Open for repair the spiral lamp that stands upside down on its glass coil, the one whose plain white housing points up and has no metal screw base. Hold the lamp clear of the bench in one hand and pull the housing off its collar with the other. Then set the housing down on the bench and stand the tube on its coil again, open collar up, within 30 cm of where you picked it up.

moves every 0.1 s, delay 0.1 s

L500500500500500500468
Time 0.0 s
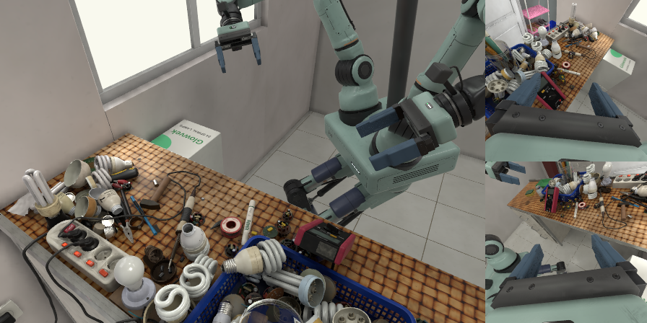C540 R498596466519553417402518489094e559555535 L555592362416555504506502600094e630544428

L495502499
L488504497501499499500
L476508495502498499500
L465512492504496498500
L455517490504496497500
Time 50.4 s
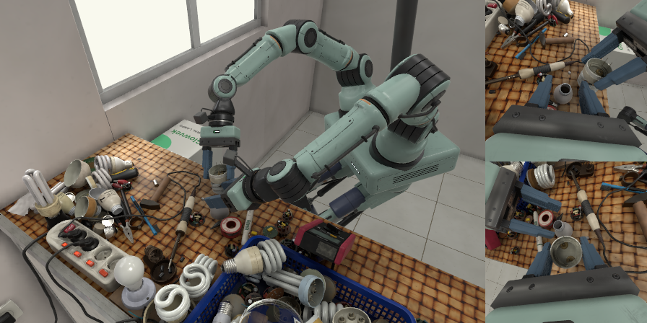C540 R483644396496574432405518525054e541582483 L484639381435561546557499582052e582571384

R500509500 L522456485
L521456486
R500503500500500500532 L518460488
L514470490
L510479493
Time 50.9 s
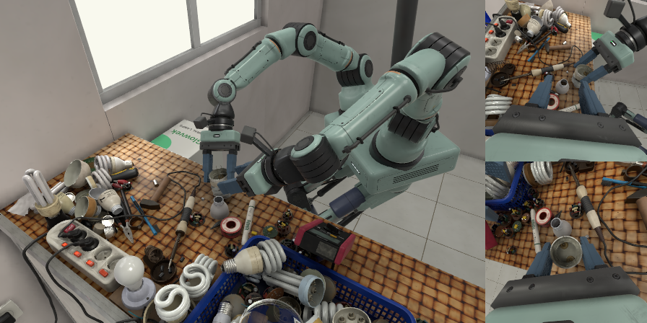C540 R483646396496574433405518526084e540583483 L493622375435561546557499582052e590563389

R499500500
L503495499
hold
hold
hold
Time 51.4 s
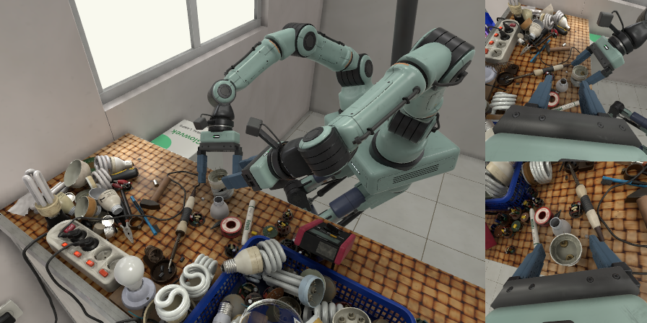C540 R483646396496574433405518526086e540583483 L494619374435561546557499582052e591562389

hold
hold
hold
hold
R500493505
R501484511
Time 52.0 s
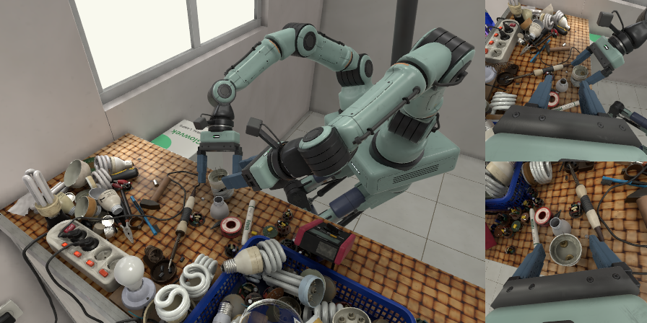C540 R483646397496574433405518526086e540583483 L494619374436561546557499582052e591562389

R501471519
R501461524 L500500500
R501450526
R501445526500500500500
R502444523
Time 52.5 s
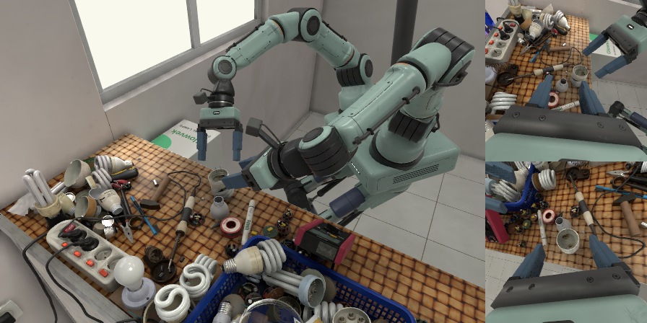C540 R484628406496574433405518526086e544572491 L494619374436561546557499582052e591562389

R501449521
R501459516
R500471511
R500485507
hold
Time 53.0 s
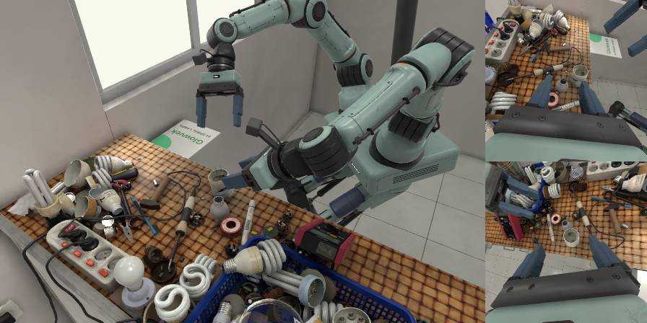C540 R484612413496574433405518526086e547567496 L494619374435561546557499582052e591562389

hold
hold
hold
hold
hold
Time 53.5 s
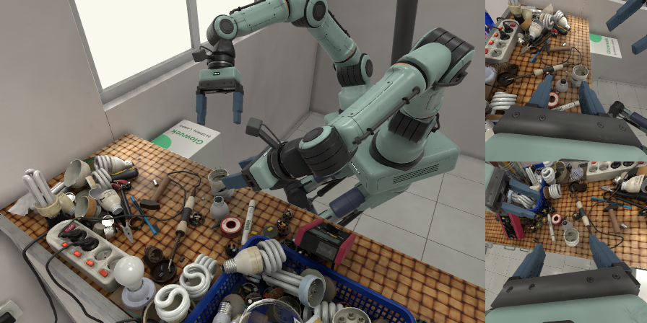C540 R484611413496574433405518526086e548566496 L494619374435561546557499582052e591562389

hold
hold
hold
hold
hold
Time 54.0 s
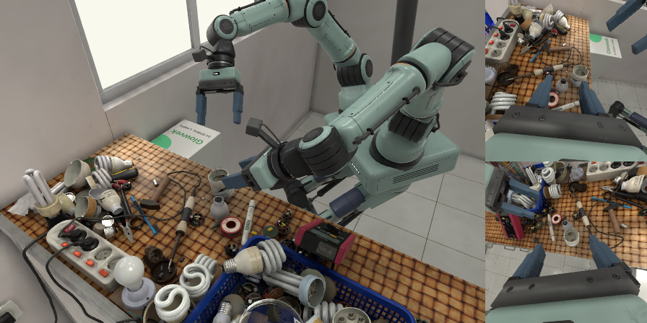C540 R484611413496574433405518526086e548566496 L494619374435561546557499582052e591562389

done
